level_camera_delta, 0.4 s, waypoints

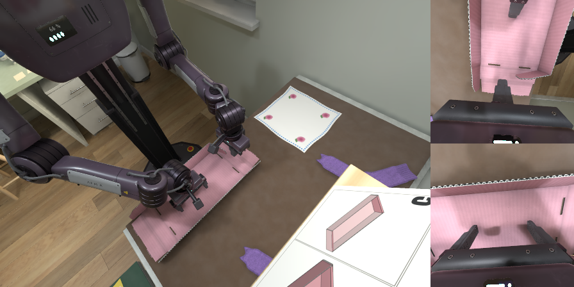R -181 710 223, 0 100 0, -73 0 -69, 109. L -20 646 360, 0 100 0, -70 0 72, 0. Base. Camera 736, -12 84 53, 99 14 0

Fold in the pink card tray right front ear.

R498508501500500500501 L553499474500500500500 B500500500
